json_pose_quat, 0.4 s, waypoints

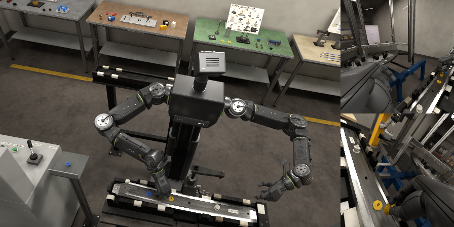R 480 -60 195, 0 15 -99, 81 58 9, 0, tips 12 32 105, 20 46 106, 5 44 106, -8 36 48, -18 35 44. L 458 330 342, -14 -64 -76, -90 40 -17, 41, tips 13 -3 98, 13 -76 99, 5 -37 62, -8 -33 55, -18 -33 50. Base. Camera 978 -84 1287, -68 -3 -73, -16 98 11
{"right": {"position": [0.480, -0.060, 0.195], "rotation": [0.036, -0.455, -0.887, -0.067], "gripper": 0.000, "thumb": [0.012, 0.032, 0.105], "index": [0.020, 0.046, 0.106], "middle": [0.005, 0.044, 0.106], "ring": [-0.008, 0.036, 0.048], "little": [-0.018, 0.035, 0.044]}, "left": {"position": [0.458, 0.330, 0.342], "rotation": [0.241, 0.484, -0.803, 0.252], "gripper": 0.041, "thumb": [0.013, -0.003, 0.098], "index": [0.013, -0.076, 0.099], "middle": [0.005, -0.037, 0.062], "ring": [-0.008, -0.033, 0.055], "little": [-0.018, -0.033, 0.050]}, "base": [0.000, 0.000, 0.000]}

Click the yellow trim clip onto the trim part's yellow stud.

{"right": {"position": [0.482, -0.039, 0.185], "thumb": [0.014, 0.040, 0.102], "index": [0.019, 0.041, 0.105], "middle": [0.005, 0.041, 0.104], "ring": [-0.009, 0.035, 0.049], "little": [-0.017, 0.034, 0.044]}, "left": {"gripper": 0.040, "thumb": [0.012, -0.003, 0.098], "middle": [0.005, -0.037, 0.063], "ring": [-0.008, -0.034, 0.055], "little": [-0.017, -0.033, 0.050]}}
